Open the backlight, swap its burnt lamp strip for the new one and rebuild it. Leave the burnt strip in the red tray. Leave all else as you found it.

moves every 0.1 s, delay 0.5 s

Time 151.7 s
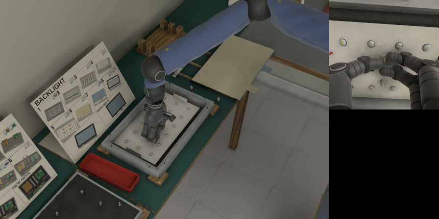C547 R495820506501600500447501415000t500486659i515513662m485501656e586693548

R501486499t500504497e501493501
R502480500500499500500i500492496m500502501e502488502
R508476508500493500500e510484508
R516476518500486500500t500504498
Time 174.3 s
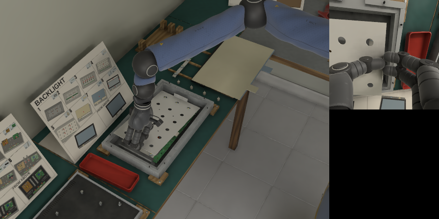C547 R480805483491598485447482417000t500490659i515508660m485508660e583698544

R499522496502500498500t500511493i500491494m500491495
R499518496
R500515496
R500507498501500501500t500512493i500489494m500490495
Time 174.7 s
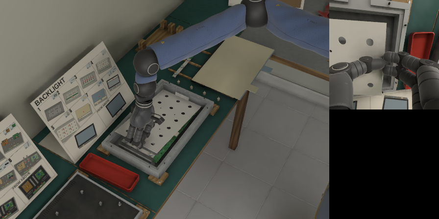C547 R481806485491599486447484417000t500490658i515508660m485508659e584698545

R500502499
hold
Rt500513491i500488492m500489493
Rt500511493i500490494m500491495
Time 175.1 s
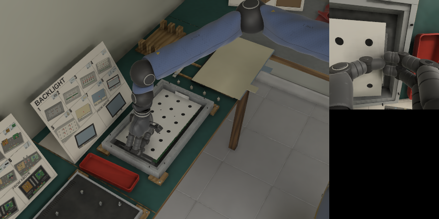C547 R481815484494599488447486416000t500490658i515508660m485508660e580702541

Rt500504498i500497498m500497498
Rt500499500i500501500m500501500
Rt500498500i500502500m500502500
Rt500496500i500504500m500504500
Rt500494500i500506500m500506500
hold
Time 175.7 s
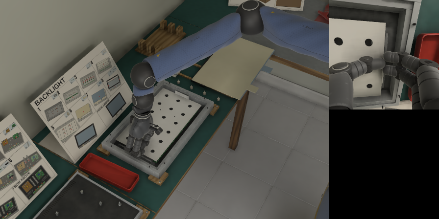C547 R481817484493599489447487416000t500490659i515508660m485508660e580703541

hold
hold
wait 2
R500501498
R500504497
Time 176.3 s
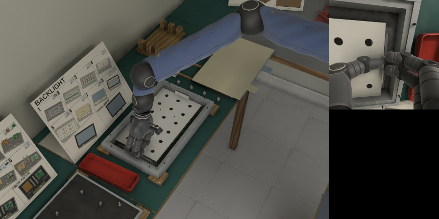C547 R481817484493599489447487416006t500485659i515513660m485513660e580703541

R500504497
R500502498
hold
hold
hold
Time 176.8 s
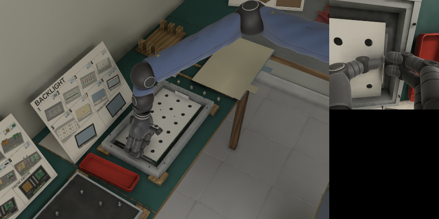C547 R481817484493599488447486416008t500484659i515514660m485514660e580703541

Rt500506500i500496500m500496500
R500499499i500495500m500495500
Rt500506500i500495500m500495500
Rt500501500i500498500m500498500
Rt500506495i500495497m500495497
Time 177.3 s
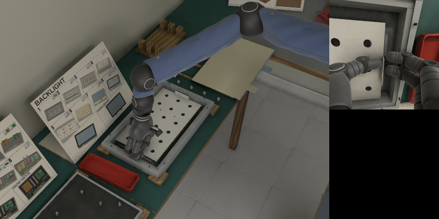C547 R480818483493599488447486416008t500484659i515514660m485514660e580704540

Rt500513490i500490493m500489493
Rt500518486i500486490m500485490
Rt500515489i500488493m500486492
Rt500515490m500487493
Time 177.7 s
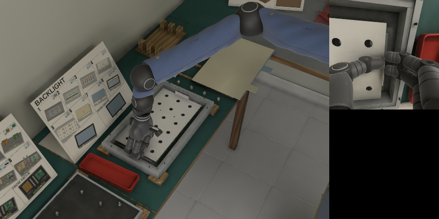C547 R480819483493599488447486416000t500489660i515510661m485511661e580704540

Rt500516489i500487493m500486492
hold
R500498498502500499500i500487492
R500497498505500497500t500517488i500486492m500485491
R500496497506500496500e483488484
R501495498506500496500i500486491e483484484
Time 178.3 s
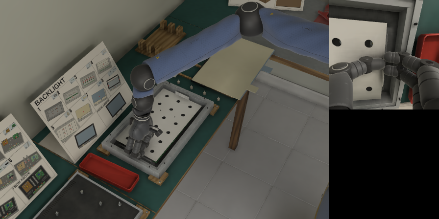C547 R480818483493599489447487416000t500491658i515509659m485510659e580704540

R500491499505500497500e485482486
R501488500504500498500e489481490
R502481502e491470494
R506474505501500499500e499468501
R517474517e512475515
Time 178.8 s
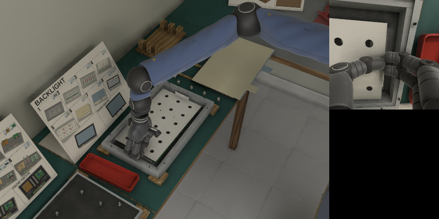C547 R480818483497600494447493416000t500491658i515509659m485509659e576702537

R529483529
R536491538
R538497541
R539498542
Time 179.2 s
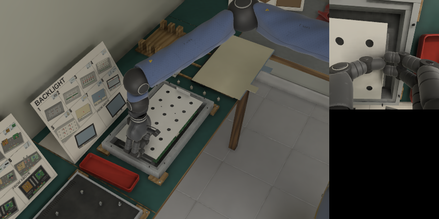C547 R481814484500600499446499416000t500491658i515509659m485509659e572692533

R540499541500500500500
R539498540e541494530
R539499541e541494528
R539498541499499499500e543496527
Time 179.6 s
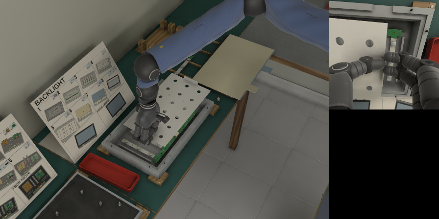C547 R491806494500600499447499415000t500491658i515509659m485509659e582684544

R540499541e544500525
R539498541e544498523
R539498541e544498521
R539498541e544497519
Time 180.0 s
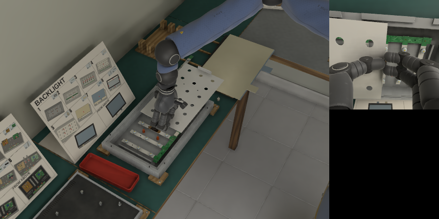C547 R507806512499600499447499415000t500491658i515509659m485509659e600683558

R540500541500500500500e544499516
R539499541
R538498540
R539498541
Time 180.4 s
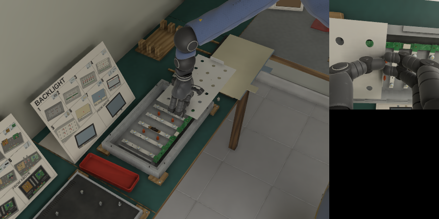C547 R524806530499600498447498415000t500491658i515509659m485509659e619681568

R539498541e542499509
R539498542e542497508
R538499540e539500506
R535507536
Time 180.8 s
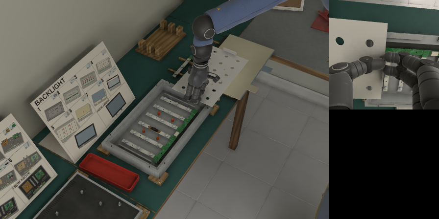C547 R540806547499600497448497415000t500491658i515509659m485509659e638680576

R530515530
R519522518
R507523507
R500518499
